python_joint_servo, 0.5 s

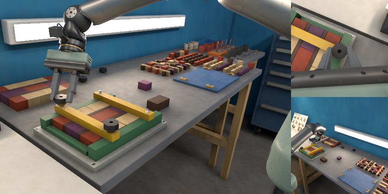R joints -3 65 36 60 1 65 -98, 622 328 87, -27 48 -84, 88 48 0, 32. Torso joints 515. Base. Camera 100 683 351, 54 -75 -38, -79 -60 7
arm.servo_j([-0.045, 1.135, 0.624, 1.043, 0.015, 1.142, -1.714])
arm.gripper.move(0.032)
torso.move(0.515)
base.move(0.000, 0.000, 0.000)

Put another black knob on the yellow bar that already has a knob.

arm.servo_j([-0.011, 0.923, 0.536, 1.464, 0.181, 0.571, -1.263])
arm.gripper.move(0.022)
